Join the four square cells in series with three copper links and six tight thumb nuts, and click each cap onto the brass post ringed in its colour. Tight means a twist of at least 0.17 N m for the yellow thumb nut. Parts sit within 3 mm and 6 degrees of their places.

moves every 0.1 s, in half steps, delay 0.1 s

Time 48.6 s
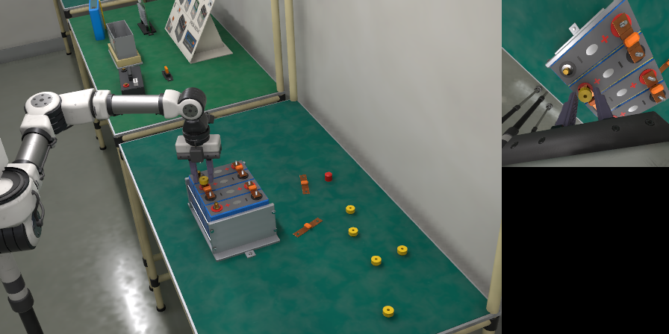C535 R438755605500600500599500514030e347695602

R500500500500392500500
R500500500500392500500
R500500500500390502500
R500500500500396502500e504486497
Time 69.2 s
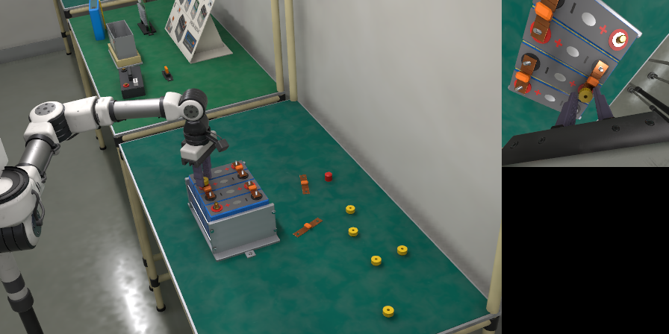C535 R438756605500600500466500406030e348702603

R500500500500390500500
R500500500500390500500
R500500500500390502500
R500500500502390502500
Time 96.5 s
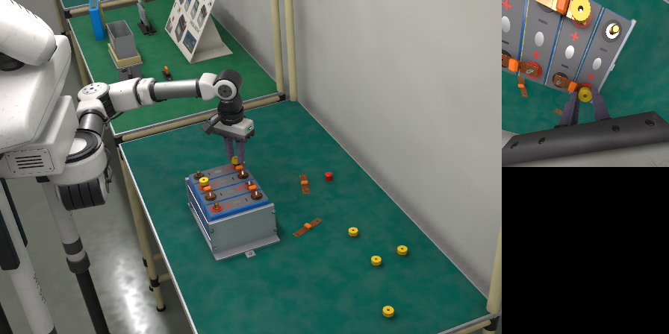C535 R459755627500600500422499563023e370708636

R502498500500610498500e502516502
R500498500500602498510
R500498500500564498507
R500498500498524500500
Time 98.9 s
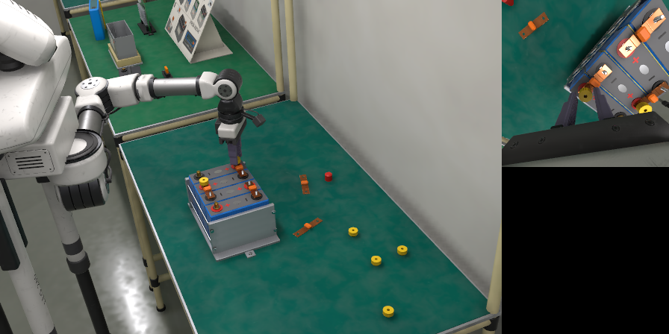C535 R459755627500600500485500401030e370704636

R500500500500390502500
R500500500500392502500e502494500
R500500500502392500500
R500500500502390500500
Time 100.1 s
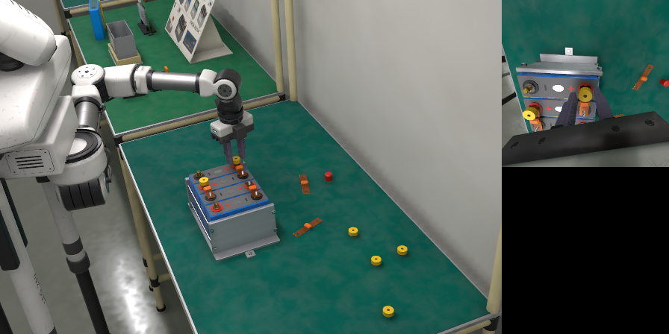C535 R459755627500600500573500568030e369694634

R500500500502436500500
hold
R502500500500496500500
R500500500498500500483
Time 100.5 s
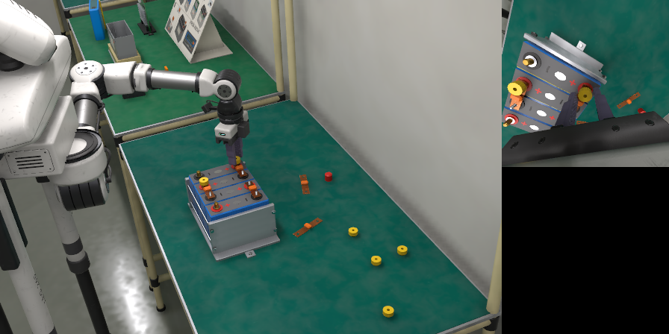C535 R459755627500600501542499591030e369691634

hold
hold
hold
hold
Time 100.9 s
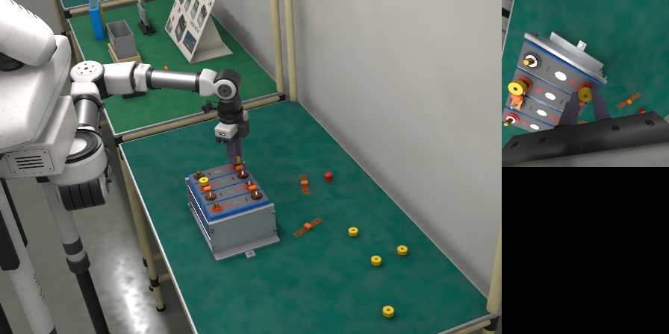C535 R459755627500600500542500591023e369691634

hold
R500500500500546500500
R500500500500592500500
R500500500500608498500
R500500500500608498500e499526504
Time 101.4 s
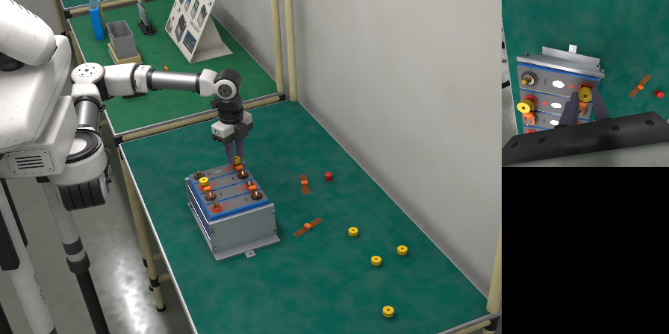C535 R459755627500600500576500565023e369693634

R500500500500610498500
R502500500500610498500
R502500500500610498500
R502500500500610498500
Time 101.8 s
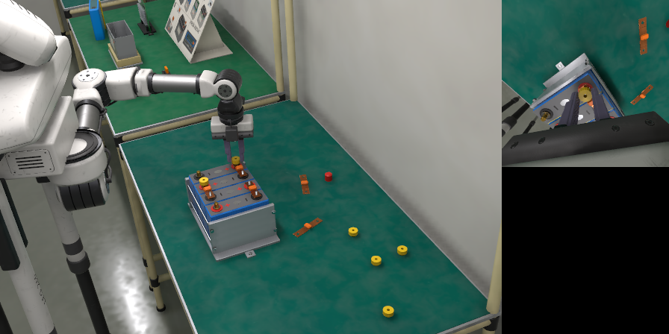C535 R459755627500600500599500489023e369697635

R500500500500610498500
R502500500498610498500
R502500500498610498500e498520502
R502500500498610498500
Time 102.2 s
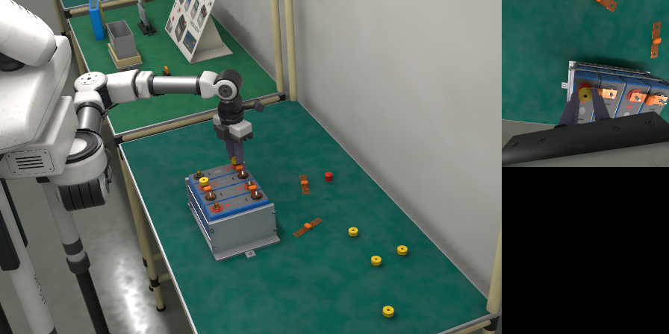C535 R459755627499600500551501414023e370701635

R502500500498610498500
R502500500498610498500
R502500500498610498500
R502500500498610498500
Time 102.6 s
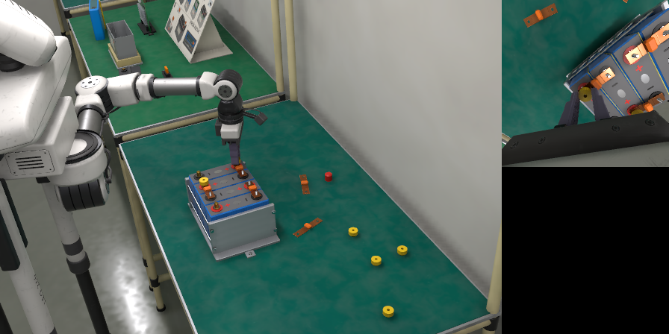C535 R459755627499600501481501402023e370703636

R502500500498610498500
R502500500498610500500e502518502
R502500500498610500500
R502500500498610500500
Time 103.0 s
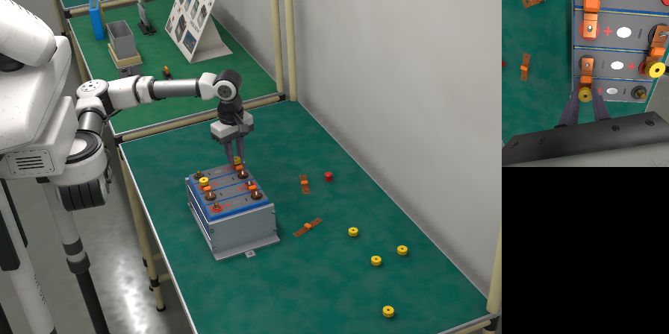C535 R459755627500600501410500456023e370707636

R502500500498610500500
R502500500498610500500
R502500500498610500500
R502500500498610500500
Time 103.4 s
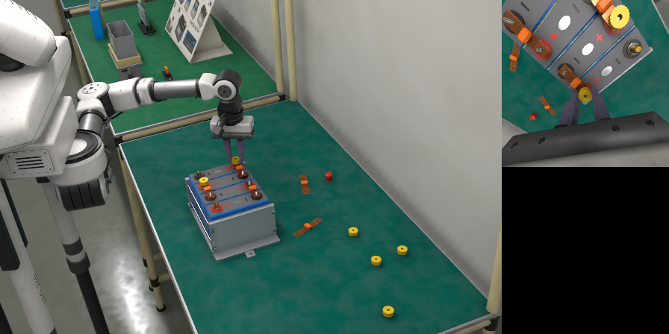C535 R459755627500600501407500536023e370708636

R502500500498610498500
R502500500500610498500
R502502500500610498500
R502502500500602498510e498512500
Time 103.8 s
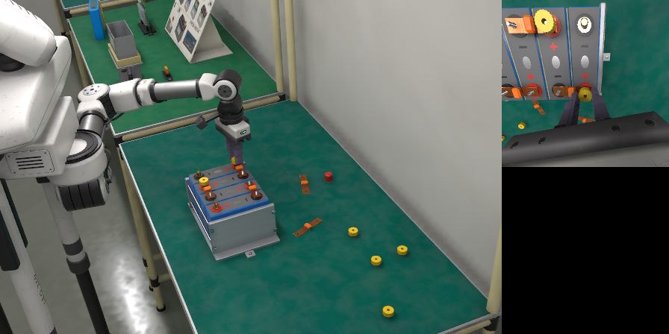C535 R459755627500600501463499593023e370709636

R502502500498564498507
R502500500498524498500
hold
hold
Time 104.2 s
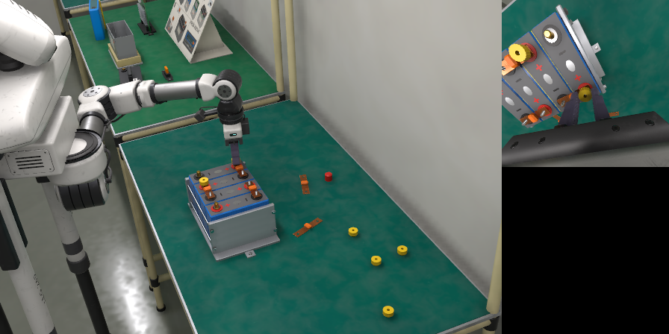C535 R459755627500600500491500600030e370710636

R500502500500498500500
R500502500500492500500
R500500500500454500500
R500500500500412500500
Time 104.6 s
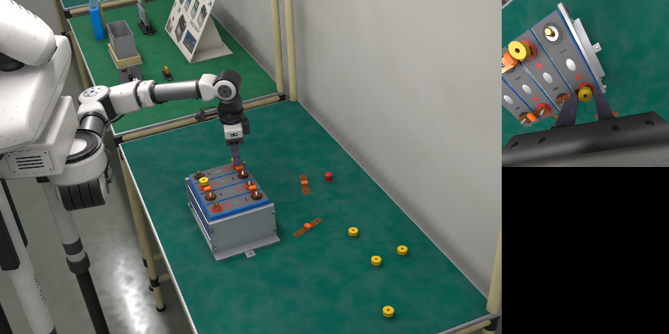C535 R459755627500600500485500599030e370710636

R500500500500394502500
R500500500500390502500
R500500500500390500500e502500500
R498500500500390500500
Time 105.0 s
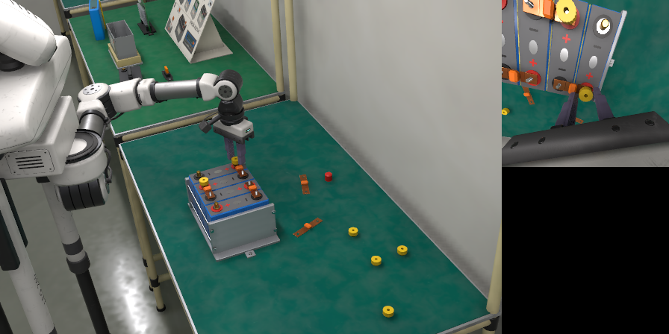C535 R459755627500600500419500559030e370708636

R498500500500390500500
R500498500500390502500
R500500500500390502500
R500500500500390500500
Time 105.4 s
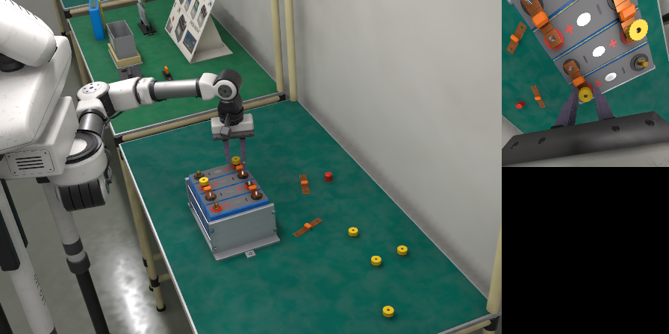C535 R459755627499600500402499481030e370707636

R500500500502390500500
R500500500502390502500e500494500
R500500500500390500500
R500500500500390500500
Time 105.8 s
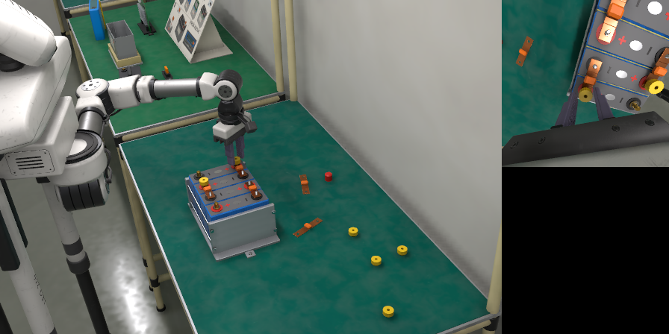C535 R459755627499600500447500415030e370705636

R500500500500392500500
R500500500500392500500
R500500500500390500500
R500500500500390502500e502494500
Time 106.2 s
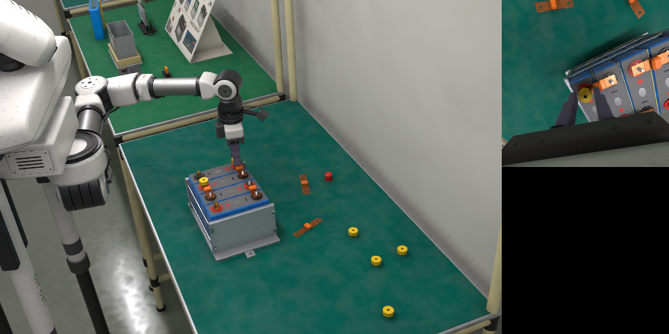C535 R459755627500600500526500403030e369703635

R500500500500390502500
R500500500502390500500
R500500500502390500500
R500498500500390500500
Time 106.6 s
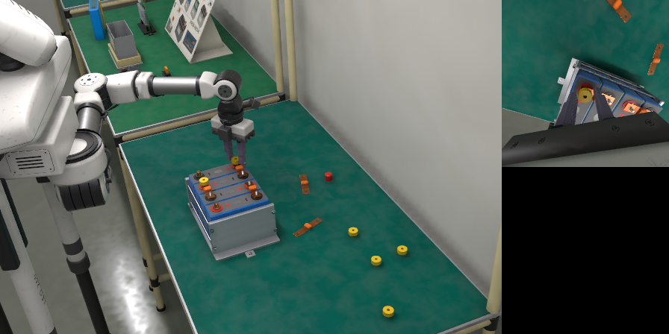C535 R459755627500600500593500463030e369700635

R500500500500390500500
R500500500500390502500
R500500500500390502500
R500500500500390500500e502488498
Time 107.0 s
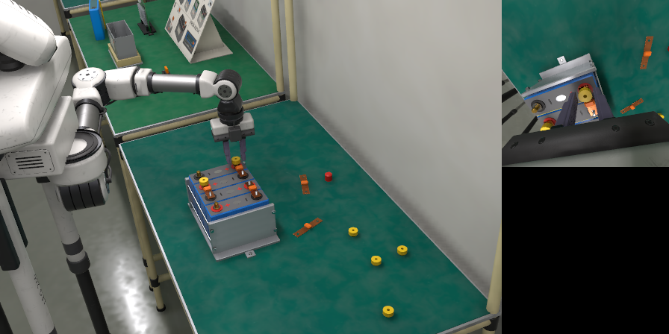C535 R459755627500600500594500533030e369696635

R498500500500390500500
R500500500500398500500
R500500500500436500500
hold
